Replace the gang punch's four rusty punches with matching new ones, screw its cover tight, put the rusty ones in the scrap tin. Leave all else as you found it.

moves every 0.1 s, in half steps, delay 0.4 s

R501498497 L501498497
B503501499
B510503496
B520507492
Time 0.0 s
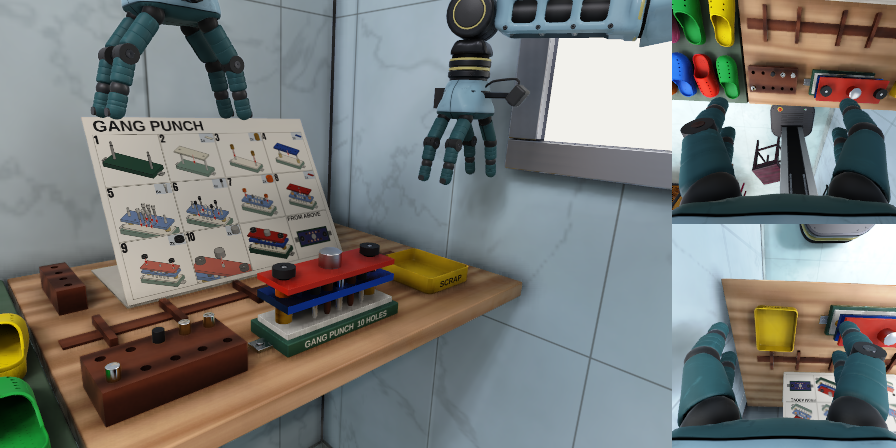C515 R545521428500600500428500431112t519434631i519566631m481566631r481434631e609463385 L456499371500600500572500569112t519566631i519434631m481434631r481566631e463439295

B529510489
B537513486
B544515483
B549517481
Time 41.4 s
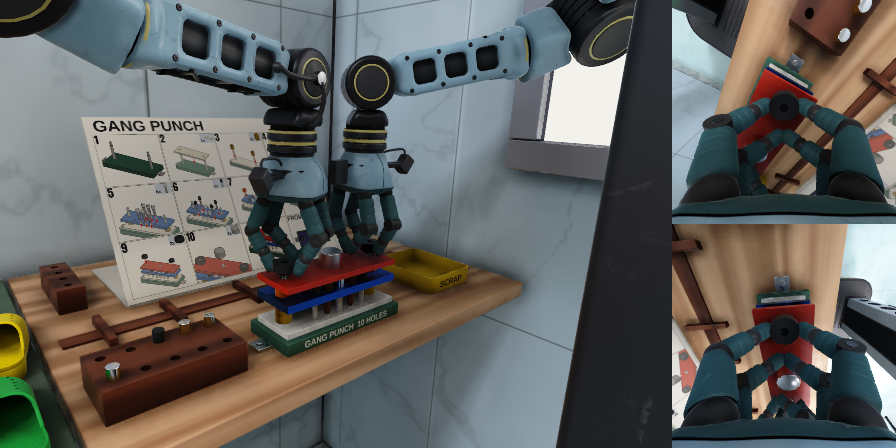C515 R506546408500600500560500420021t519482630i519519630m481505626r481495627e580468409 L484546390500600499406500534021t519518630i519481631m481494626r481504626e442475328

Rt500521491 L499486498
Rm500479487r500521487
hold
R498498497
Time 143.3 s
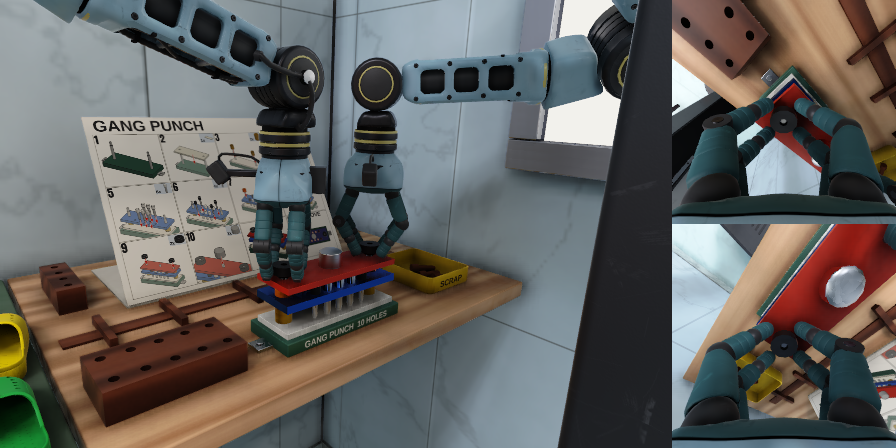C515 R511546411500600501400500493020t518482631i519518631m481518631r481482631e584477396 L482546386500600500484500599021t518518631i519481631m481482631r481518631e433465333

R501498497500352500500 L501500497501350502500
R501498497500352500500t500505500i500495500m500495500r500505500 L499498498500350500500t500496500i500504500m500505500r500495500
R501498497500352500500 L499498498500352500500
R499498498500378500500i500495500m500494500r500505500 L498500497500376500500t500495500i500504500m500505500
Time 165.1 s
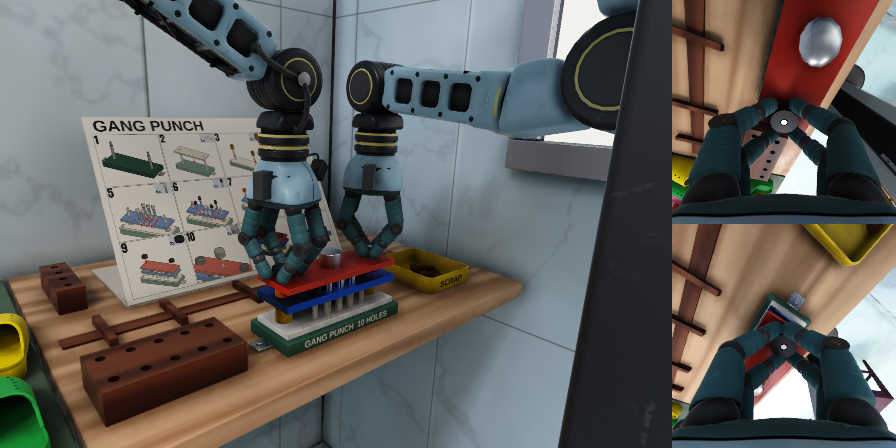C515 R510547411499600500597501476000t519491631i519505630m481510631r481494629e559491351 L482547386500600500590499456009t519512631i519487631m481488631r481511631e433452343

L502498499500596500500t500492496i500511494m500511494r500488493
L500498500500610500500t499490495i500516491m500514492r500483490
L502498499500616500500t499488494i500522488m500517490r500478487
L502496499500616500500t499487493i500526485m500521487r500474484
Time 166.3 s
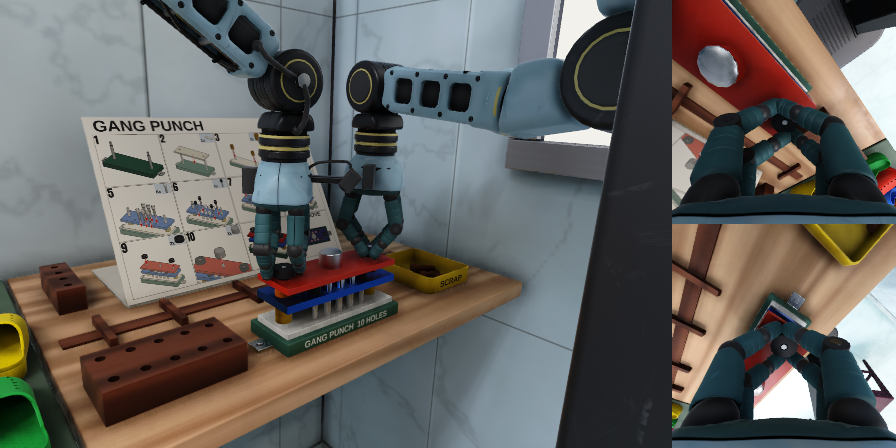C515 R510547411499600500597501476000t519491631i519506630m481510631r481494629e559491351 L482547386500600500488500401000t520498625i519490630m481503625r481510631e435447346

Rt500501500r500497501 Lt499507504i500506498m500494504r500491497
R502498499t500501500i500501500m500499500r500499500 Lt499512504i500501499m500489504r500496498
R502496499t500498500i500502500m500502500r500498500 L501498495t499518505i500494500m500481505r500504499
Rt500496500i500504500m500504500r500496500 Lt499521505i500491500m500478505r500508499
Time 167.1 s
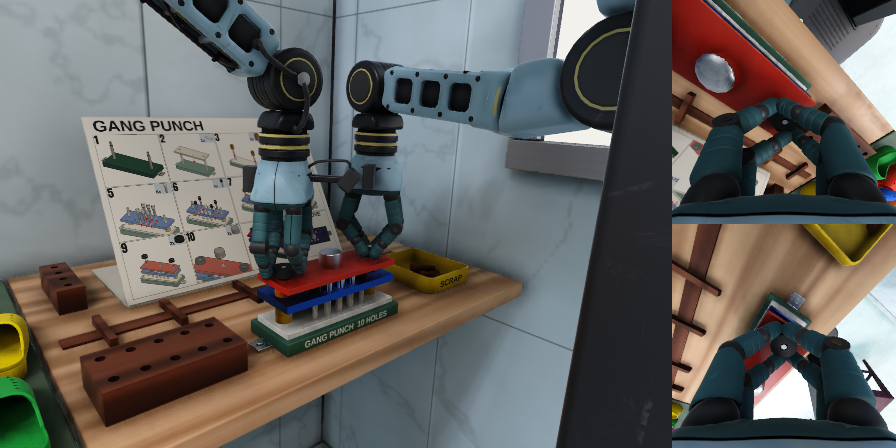C515 R511547411500600500597500476000t519490631i519506630m481511631r481494629e559491351 L482547386500600500485500401000t520502626i519486631m481501625r481514631e435446346

R473424530t500489500i500522500m500510500r500478501 L486434485t499498500m500495501
R457416546i500509500r500491501 L475416477m500506500r500501500
R450414553i500500501r500499501 L469410474t500496500m500510500
R454426548i500497501r500503501 L471422475
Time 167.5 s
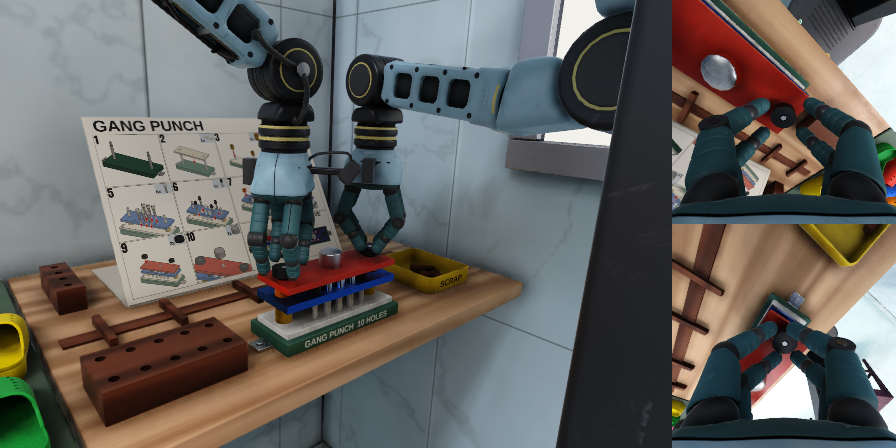C515 R510542412499600500597501476023t519479631i519518631m481520631r481482630e558491352 L482543385500600500485500401040t519532631i519476631m481467631r481524631e433444346

R468446533i500497500 L480444482
R484470516 L490470487
Rr500501500
R501496502
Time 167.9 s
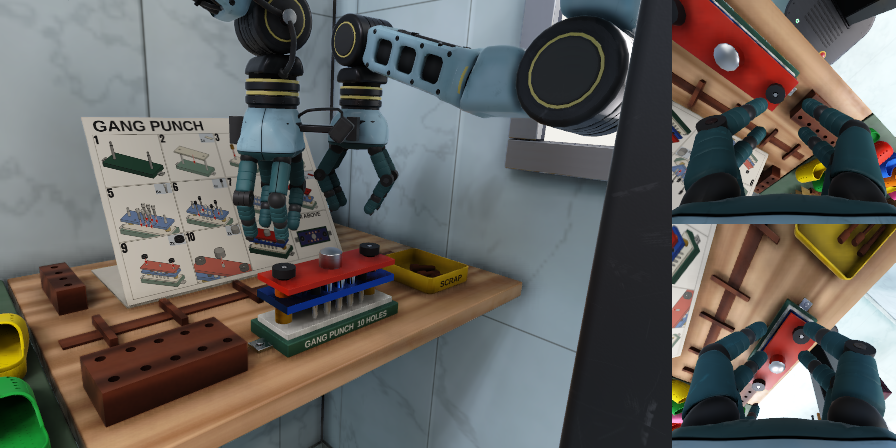C515 R504531419499600500597501475036t519475631i519527631m481524631r481473631e552491359 L478531383500600500485500401035t518526631i519475631m481472631r481525631e427436345

hold
hold
hold
hold
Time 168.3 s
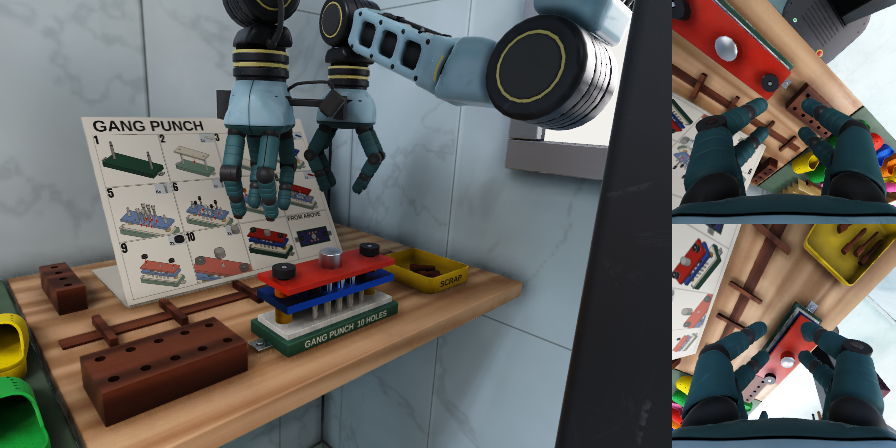C515 R501525422500600500597500475034t519475631i519525631m481525631r481475631e547490364 L476526381500600500485500401034t518526631i519475631m481474631r481525631e423432342

hold
hold
hold
L502500499
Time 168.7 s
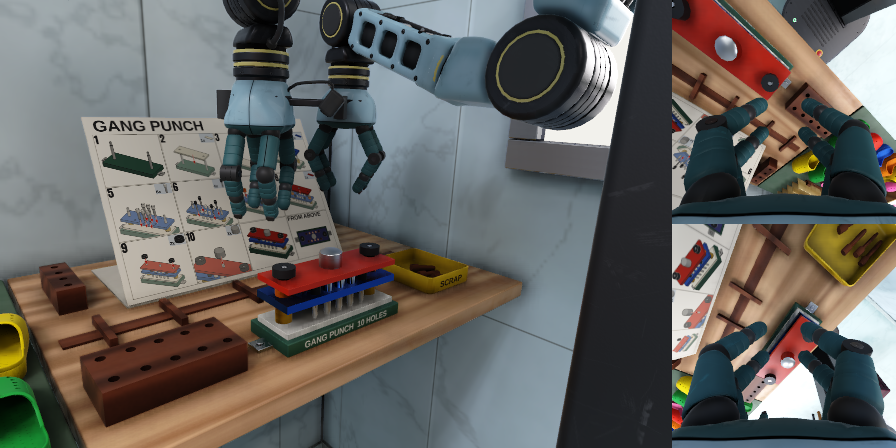C515 R501526422500600500597500475034t519475631i519525631m481525631r481475631e547490364 L476526381500600500485500401034t518526631i519475631m481474631r481525631e423432342

hold
hold
hold
hold
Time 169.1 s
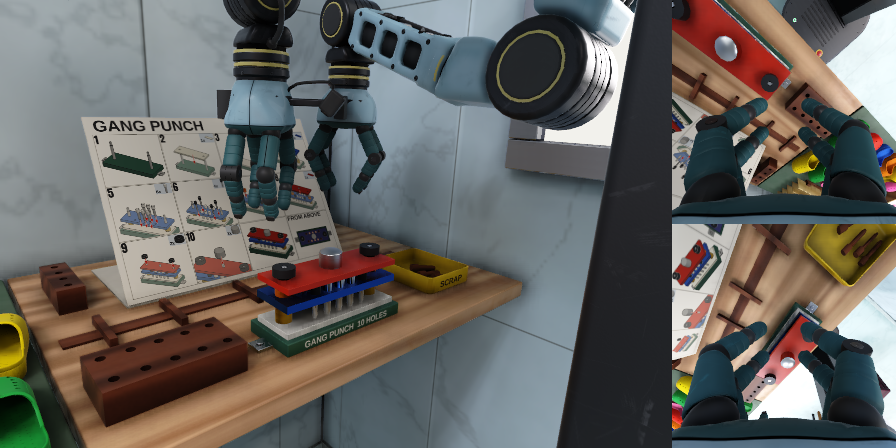C515 R501526422499600500597500475034t519475631i519525631m481525631r481475631e547490364 L476526381500600500485500401034t518526631i519475631m481474631r481525631e423432342

hold
hold
hold
hold
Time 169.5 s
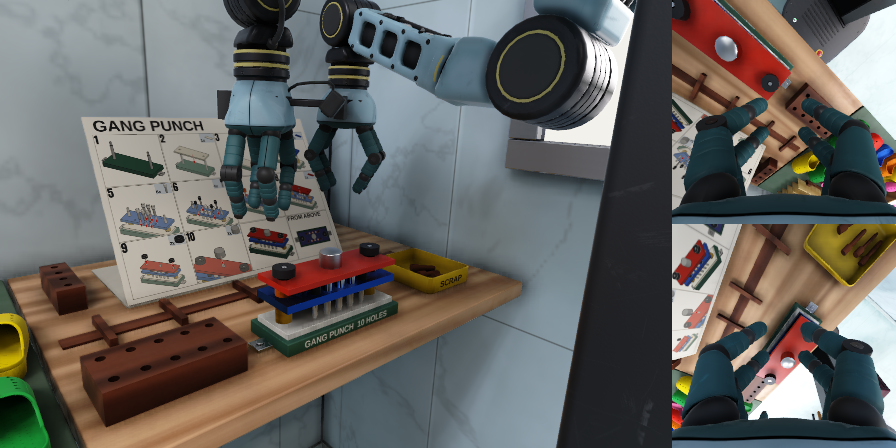C515 R501526422500600500597500475034t519475631i519525631m481525631r481475631e547490364 L476526381500600500485500401034t518526631i519475631m481474631r481525631e423432342

done
